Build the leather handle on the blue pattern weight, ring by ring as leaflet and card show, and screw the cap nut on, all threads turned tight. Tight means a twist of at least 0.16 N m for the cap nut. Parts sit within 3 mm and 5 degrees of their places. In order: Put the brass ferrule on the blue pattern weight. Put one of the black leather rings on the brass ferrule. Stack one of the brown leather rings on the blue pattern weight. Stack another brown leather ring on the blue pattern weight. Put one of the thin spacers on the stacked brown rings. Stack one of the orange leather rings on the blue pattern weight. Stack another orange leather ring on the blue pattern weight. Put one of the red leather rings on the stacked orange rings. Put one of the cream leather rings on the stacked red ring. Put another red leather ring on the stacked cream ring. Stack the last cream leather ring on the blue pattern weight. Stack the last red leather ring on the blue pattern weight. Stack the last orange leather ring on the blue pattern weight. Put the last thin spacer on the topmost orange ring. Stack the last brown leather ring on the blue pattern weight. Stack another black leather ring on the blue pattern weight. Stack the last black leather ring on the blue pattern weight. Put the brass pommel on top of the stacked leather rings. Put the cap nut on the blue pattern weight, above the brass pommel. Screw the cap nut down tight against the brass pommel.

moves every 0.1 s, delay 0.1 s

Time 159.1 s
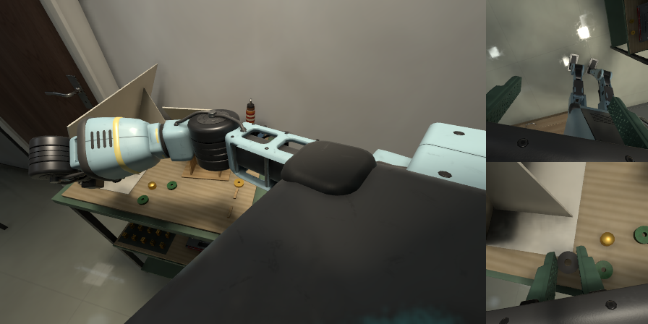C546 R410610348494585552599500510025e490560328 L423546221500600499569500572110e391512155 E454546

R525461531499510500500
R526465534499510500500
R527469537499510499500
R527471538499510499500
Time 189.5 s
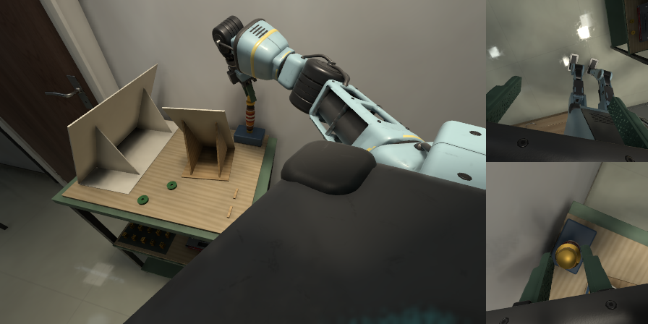C546 R508590418532594513538500407036e541550354 L423547222500600499569500572110e391512155 E454546

hold
R500500501500489500500
R500500502500465500500
R500500502500448500500e546501500
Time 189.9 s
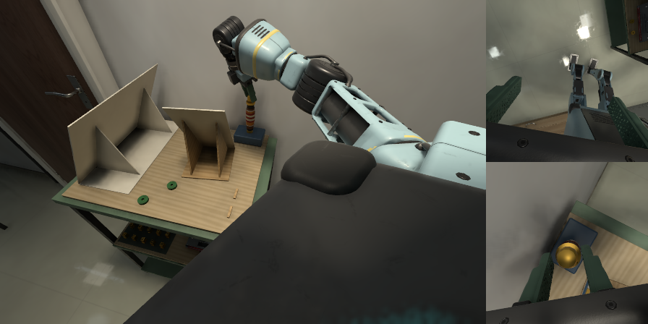C546 R508590419528594520559500419036e547551354 L423547222500600499569500572110e391512155 E454546

R500500501500442500500
R499500500500442500500
R498500500500443500500
R498500501500445500500
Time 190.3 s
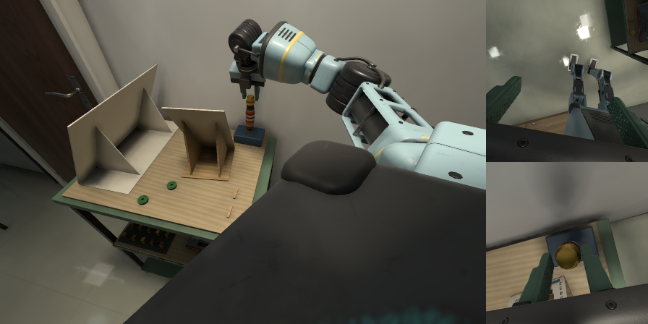C546 R507590419499594534600500503036e565551353 L423547222500600499569500572110e391512155 E454546

R498500500500448500500
R499500500500450500500
R499500500500452500500
R499500499500454500500
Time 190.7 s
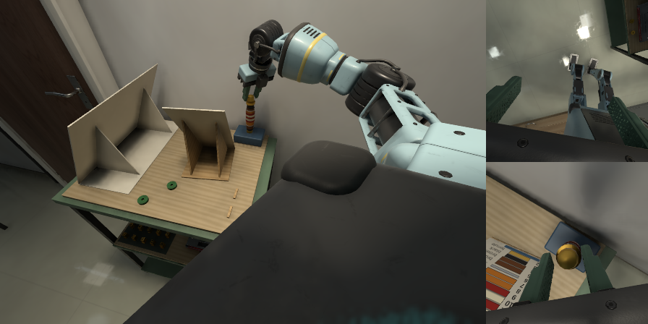C546 R507590419478594527577500564036e573551351 L423547222500600499569500572110e391512155 E454546

R499500499500462500481
R500500500500480500500
R500500500500494500500
hold
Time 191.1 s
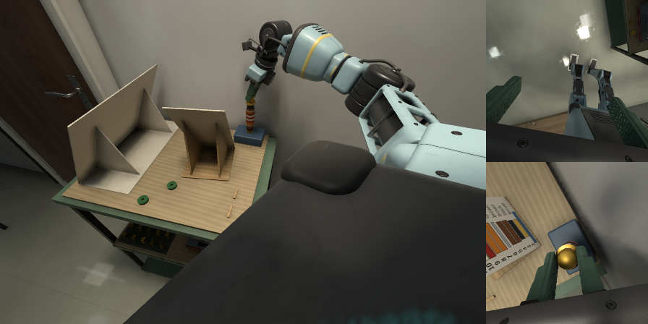C546 R507590418470594517550500587025e572552351 L423547222500600499569500572110e391512155 E454546

R500500500500507500500
R500500501500525500500
R501500501500539500490
R501500501500545500500
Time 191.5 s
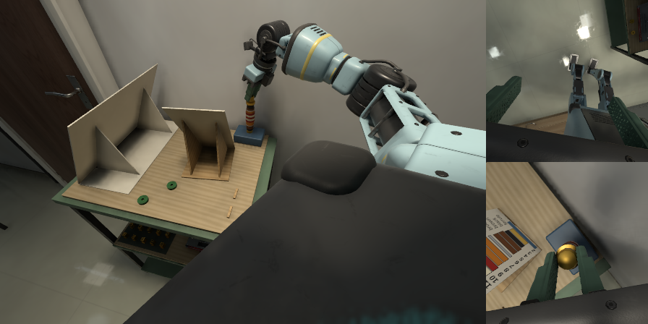C546 R507590419478594526575500566025e573552351 L423547222500600499569500572110e391512155 E454546

R501500501499548500500
R501500500500550501500
R501500500500553501500
R501500500500555501500
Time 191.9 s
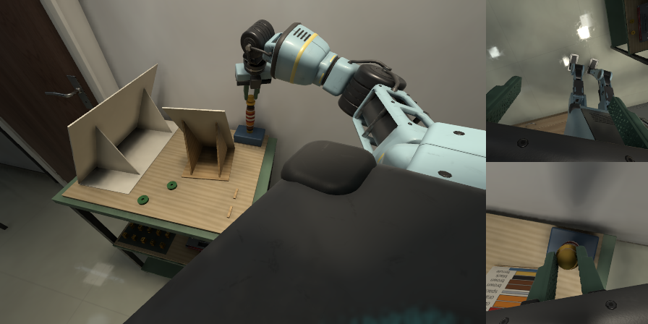C546 R507590419502594534600499496024e565552353 L423547222500600499569500572110e391512155 E454546

R501500499500557501500
R501500499500559501500
R501500499500559501500
R501500498500551501500
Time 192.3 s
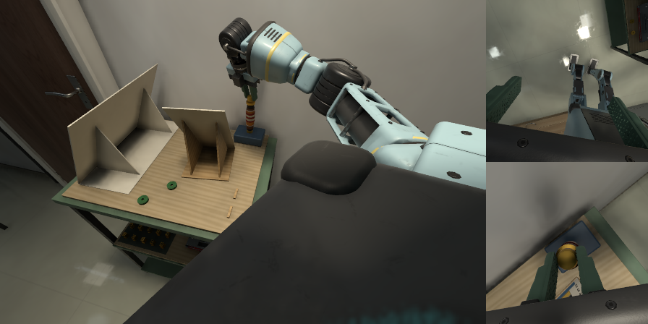C546 R508590419528594520560499420024e547551354 L423547222500600499569500572110e391512155 E454546

R500500499500529501500
hold
hold
hold
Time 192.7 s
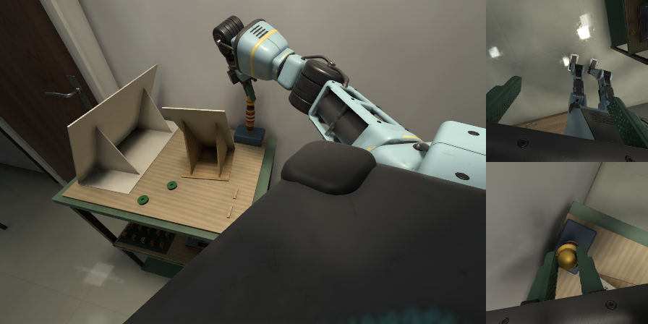C546 R508590418532594513538500408024e540550354 L423547222500600499569500572110e391512155 E454546

R500500499500500500512
hold
hold
hold
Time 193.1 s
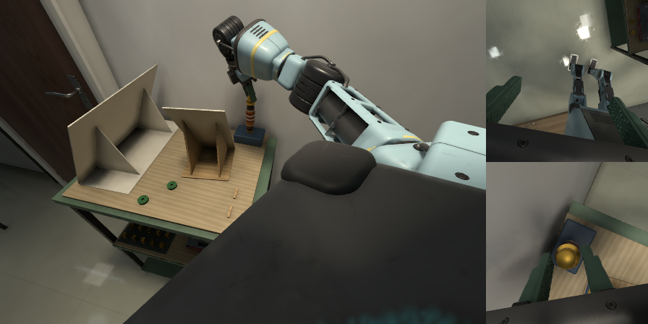C546 R508590418532594513538500408036e541550354 L423547222500600499569500572110e391512155 E454546

R500501501500493500500
R499500502500471500500
R499500502500450500500
R500500501500442500500
